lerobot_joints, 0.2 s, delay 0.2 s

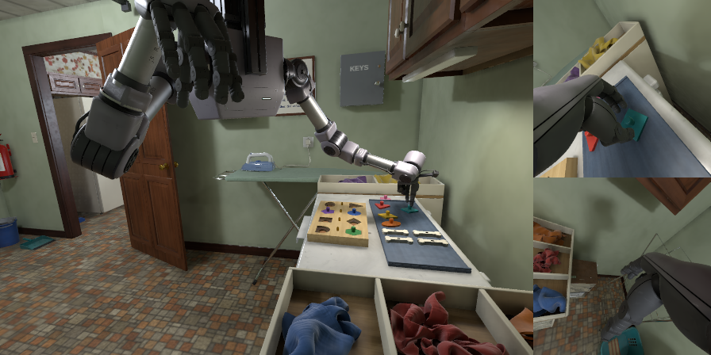R joints 36 42 127 48 -115 26, 486 -386 488, 0 0 -100, 100 0 0, 96, tips 15 -12 123, 26 105 124, 5 106 125, -16 106 122, -40 102 103. L joints 3 36 65 2 -85 111, 319 669 56, 0 0 -100, 49 -87 0, 38, tips 15 -20 125, 23 -74 125, 5 -73 125, -11 -40 66, -27 -38 60. Torso joints 792. Base. Camera 797 -548 460, -75 62 -22, 64 76 -5
{"right_j1.pos": 35.8, "right_j2.pos": 41.9, "right_j3.pos": 126.8, "right_j4.pos": 47.7, "right_j5.pos": -115.3, "right_j6.pos": 26.3, "right_grip.pos": 100, "right_thumb_x.pos": 15.0, "right_thumb_y.pos": -12.1, "right_thumb_z.pos": 123.1, "right_index_x.pos": 25.9, "right_index_y.pos": 105.4, "right_index_z.pos": 124.4, "right_middle_x.pos": 5.0, "right_middle_y.pos": 106.3, "right_middle_z.pos": 125.3, "right_ring_x.pos": -16.1, "right_ring_y.pos": 106.2, "right_ring_z.pos": 121.7, "right_little_x.pos": -39.7, "right_little_y.pos": 102.0, "right_little_z.pos": 103.2, "left_j1.pos": 3.3, "left_j2.pos": 36.1, "left_j3.pos": 64.9, "left_j4.pos": 2.3, "left_j5.pos": -85.1, "left_j6.pos": 111.4, "left_grip.pos": 40, "left_thumb_x.pos": 14.6, "left_thumb_y.pos": -20.4, "left_thumb_z.pos": 124.7, "left_index_x.pos": 22.9, "left_index_y.pos": -73.6, "left_index_z.pos": 125.0, "left_middle_x.pos": 5.0, "left_middle_y.pos": -73.4, "left_middle_z.pos": 125.2, "left_ring_x.pos": -11.3, "left_ring_y.pos": -40.0, "left_ring_z.pos": 65.9, "left_little_x.pos": -27.1, "left_little_y.pos": -37.9, "left_little_z.pos": 59.6, "t1.pos": 791.9, "forward.pos": 0.0, "left.pos": 0.0, "turn_left.pos": 0.0}

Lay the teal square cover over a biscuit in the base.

{"right_j1.pos": 35.8, "right_j2.pos": 41.9, "right_j3.pos": 126.8, "right_j4.pos": 47.7, "right_j5.pos": -115.3, "right_j6.pos": 26.3, "right_grip.pos": 100, "right_thumb_x.pos": 15.0, "right_thumb_y.pos": -12.0, "right_thumb_z.pos": 123.1, "right_index_x.pos": 25.9, "right_index_y.pos": 105.4, "right_index_z.pos": 124.4, "right_middle_x.pos": 5.0, "right_middle_y.pos": 106.3, "right_middle_z.pos": 125.3, "right_ring_x.pos": -16.1, "right_ring_y.pos": 106.2, "right_ring_z.pos": 121.8, "right_little_x.pos": -39.7, "right_little_y.pos": 102.0, "right_little_z.pos": 103.2, "left_j1.pos": 4.0, "left_j2.pos": 35.2, "left_j3.pos": 62.7, "left_j4.pos": 1.3, "left_j5.pos": -83.4, "left_j6.pos": 111.4, "left_grip.pos": 21, "left_thumb_x.pos": 14.6, "left_thumb_y.pos": -32.1, "left_thumb_z.pos": 124.7, "left_index_x.pos": 21.8, "left_index_y.pos": -64.1, "left_index_z.pos": 125.0, "left_middle_x.pos": 5.0, "left_middle_y.pos": -62.9, "left_middle_z.pos": 125.2, "left_ring_x.pos": -11.6, "left_ring_y.pos": -39.9, "left_ring_z.pos": 65.1, "left_little_x.pos": -27.4, "left_little_y.pos": -37.9, "left_little_z.pos": 58.9, "t1.pos": 791.9, "forward.pos": -0.1, "left.pos": 0.1, "turn_left.pos": 0.0}
